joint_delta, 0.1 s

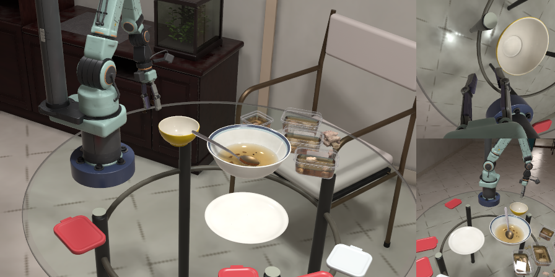R joints -3 25 12 138 18 21 18, 243 0 846, -4 -22 -97, -17 -96 22, 33. Camera -1059 -863 1641, 77 40 -50, 47 -88 3

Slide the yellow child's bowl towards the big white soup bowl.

R542509467497491478434500
